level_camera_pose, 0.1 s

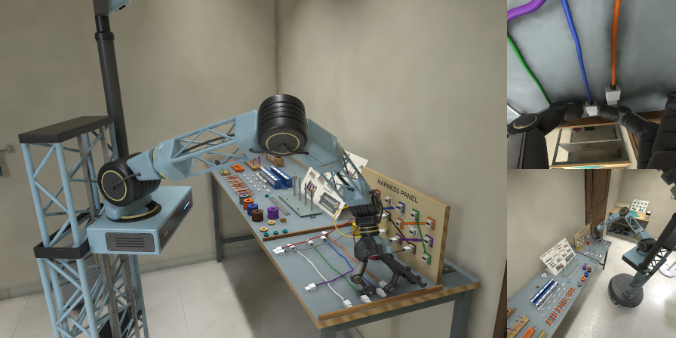R 366 713 990, 10 91 -41, 99 -6 13, 24, tips 0 -25 157, 30 125 157, 0 23 160, -30 124 157. Base. Camera 719, -1 29 96, 100 4 0
R592678498510591459599494513024t500500500i500500500m500500500r500500500 B500500500

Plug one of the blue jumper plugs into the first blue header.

R592679497511591459599494513025t500499501i500499501
